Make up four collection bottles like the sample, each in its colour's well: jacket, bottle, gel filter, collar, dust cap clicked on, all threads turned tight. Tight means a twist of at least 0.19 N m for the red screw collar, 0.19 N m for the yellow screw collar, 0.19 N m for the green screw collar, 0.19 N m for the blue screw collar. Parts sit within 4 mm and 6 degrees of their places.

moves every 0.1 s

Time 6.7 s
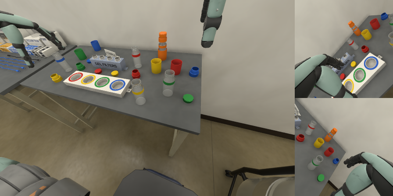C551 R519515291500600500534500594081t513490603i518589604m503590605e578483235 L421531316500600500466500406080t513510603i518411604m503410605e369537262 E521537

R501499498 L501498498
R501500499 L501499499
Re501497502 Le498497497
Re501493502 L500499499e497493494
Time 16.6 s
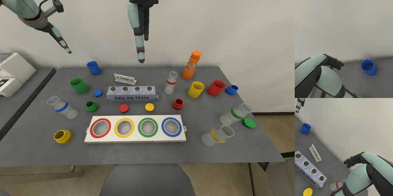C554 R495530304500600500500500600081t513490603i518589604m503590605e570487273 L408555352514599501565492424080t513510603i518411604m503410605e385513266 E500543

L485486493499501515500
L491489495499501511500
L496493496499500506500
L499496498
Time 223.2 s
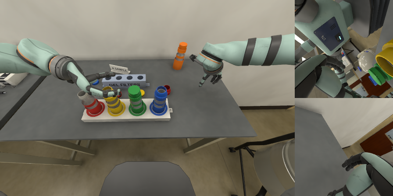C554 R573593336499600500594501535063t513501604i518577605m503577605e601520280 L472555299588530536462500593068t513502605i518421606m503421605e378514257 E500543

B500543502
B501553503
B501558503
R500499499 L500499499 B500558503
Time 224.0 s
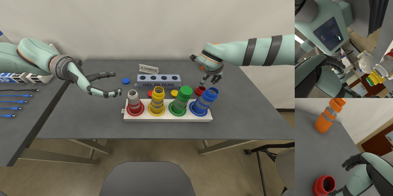C554 R574592336501600500594500535063t513501604i518577605m503577605e604521279 L473555299589529536462500593068t513502605i518421606m503421605e381513257 E500543

B500509501
hold
hold
hold
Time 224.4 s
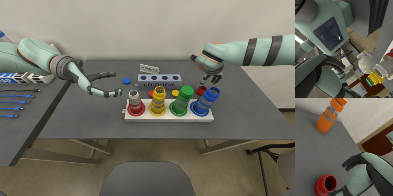C554 R574592336500600500594500534063t513501604i518577605m503577605e602521279 L473555299588530536463500593068t513502605i518421606m503421605e379513257 E500543

hold
hold
hold
hold
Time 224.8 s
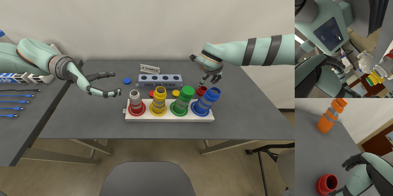C554 R574592336500600500594500535063t513501604i518577605m503577605e603520280 L473555299589529536462500593068t513502605i518421606m503421605e379514257 E500543

hold
hold
R501502498 L501502496500496500500
R501505497500501500500 L502508494500492500500
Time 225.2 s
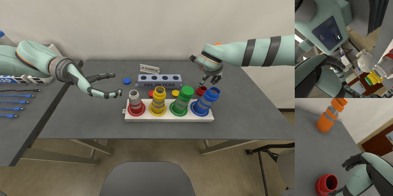C554 R574593335500600500594500535063t513501604i518577605m503577605e602521280 L473556299588529538460500592068t513502605i518421606m503421605e378514256 E500543

R501506497 L503519493500492500500
R501507498 L503529493500492500500
R500505499 L502536496500495500500
R500501500 L500539498
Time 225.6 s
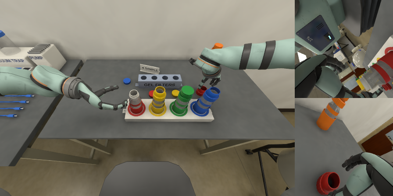C554 R574596335500600499594500534063t513501604i518577605m503577605e602522280 L474571297583529548450500587068t513502605i518421606m503421605e377519257 E500543

L500538499e505514520
L500534499e506512519
L500522498
L500511498
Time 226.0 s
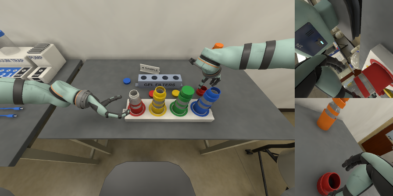C554 R574596335500600499594500534063t513501604i518577605m503577605e602522280 L474584297583529547450500587068t513502605i518421606m503421605e378524264 E500543

hold
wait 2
L500499499
hold
R500499499
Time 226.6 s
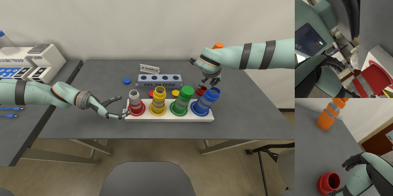C554 R574596335500600499594500534063t513501604i518577605m503577605e602522280 L474584297583529547450500587068t513502605i518421606m503421605e379525264 E500543

hold
hold
R499500500 L503499502
R498502501 L506500505
R498509501 L511503508
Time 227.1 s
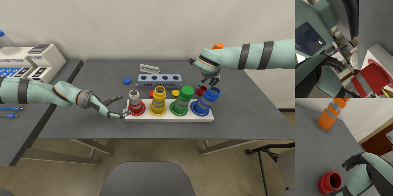C554 R574597336500600499594500534063t513501604i518577605m503577605e602523281 L475585299583529547450500587068t513502605i518421606m503421605e380525266 E500543

R499516501 L516505511
R500519500 L519505512
R500519499t500504500i500497500m500497500 L519505510t500499500i500502500m500503500
R500514498t500506500i500495500m500495500 L513503506t500497500i500504500m500505500
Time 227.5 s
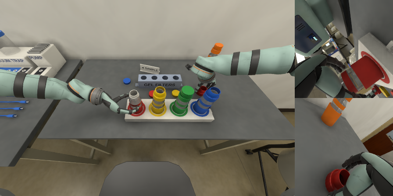C554 R573605336500600499594500534062t513502604i518576605m503577605e601527283 L483588304583529547451500587067t513501605i518421606m503421605e385528274 E500543

R500507498t500506500i500495500m500495500 L507501503t500496500i500504500m500505500
R500501499t500506500i500495500m500495500 L503500500i500504500m500505500
Rt500505500i500495500m500495500 Lt499497500i500504500m500505500
Rt500505500i500495500m500495500 Lt499497500i500504500m500505500
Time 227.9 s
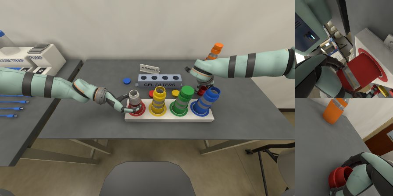C554 R573607336500600500594500534048t513509604i518570605m503570605e601529284 L485588305583529547450500587057t513497605i518426606m503428605e387529276 E500543

Rt500505500i500495500m500495500 Lt500497500i500504500m500505500
Rt500499500i500495500m500501500 Lt500497500i500504500m500505500
Rt500506500m500499500 Lt500497500i500504500m500505500
Rt501520497i500490498m500494499 Lt500497500i500505500m500505500
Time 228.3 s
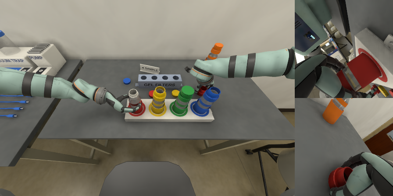C554 R573608336500600499594500534046t513509604i518566605m503568605e601529284 L485588305583529547450500587050t513494605i517431606m503433605e386529276 E500543

Rt503532492i499482496m500490498 Lt500497500i500505500m500500501
Rt503532491i499480496m500489498 Lt500502500i500505500m500499500
Rt503533490i499478495m501487497 Lt500496499i500503499m500503499
Lt501482498i500510498m500507498
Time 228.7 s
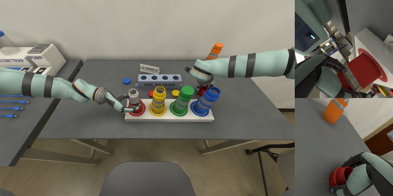C554 R573608336500600500594500534041t513513604i518566605m503568605e601529284 L485588305583529547450500587047t513495605i518435605m503434605e386529276 E500543

Lt502469494i500517496m500510497
Lt502467493i499520495m500511497
Lt502466492i499522494m500514497
Li499523494
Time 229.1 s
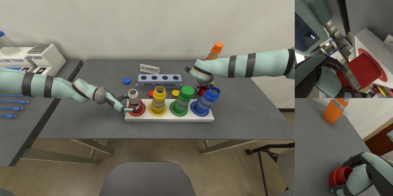C554 R573607336500600500594500534041t513513604i518566605m503568605e601529284 L485588305583529547450500587041t513491604i517436605m503437605e386529276 E500543

Li500522494
hold
hold
R499495499
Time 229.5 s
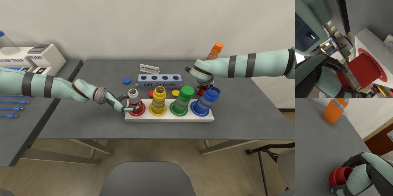C554 R573607336500600500594500534041t513513604i518566605m503568605e601529284 L485588305583529547450500587041t513491605i518438605m503438605e386529276 E500543

R497489499500498500500
R488477500500492500500
R478466500500486500500
R470462500500481500500 L499498499
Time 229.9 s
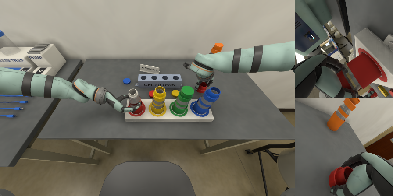C554 R568598336500600500589500545041t513513604i518566605m503568605e600523283 L484588305583529547450500587041t513491605i518438605m503438605e386529276 E500543

R464463500500476500500
R461464499500474500500
R460464498500474501500
R461465496500474501500
